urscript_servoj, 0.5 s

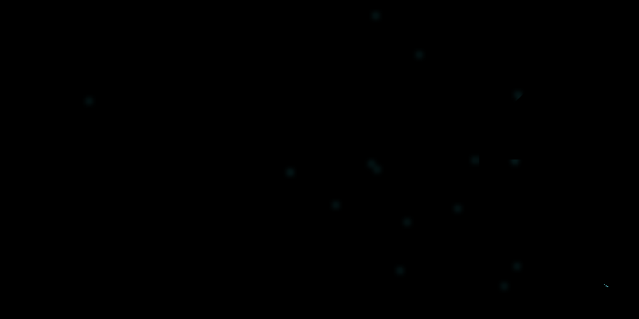R joints -15 21 6 76 -48 55 85, 789 -15 1216, 60 -47 -65, 39 -54 75, 19, tips 0 0 179, 25 15 133, -25 14 132. Camera -504 -292 1700, 87 34 -34, 33 -94 -10
servoj([-0.2675, 0.3630, 0.0975, 1.3179, -0.8459, 0.9584, 1.4811])
rq_move(228)
set_thumb([0.000, 0.000, 0.179])
set_index([0.025, 0.015, 0.133])
set_middle([-0.025, 0.014, 0.132])

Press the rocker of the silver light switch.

servoj([-0.3011, 0.3119, 0.1137, 1.3712, -0.8657, 0.9697, 1.5252])
rq_move(229)
set_index([0.025, 0.015, 0.132])
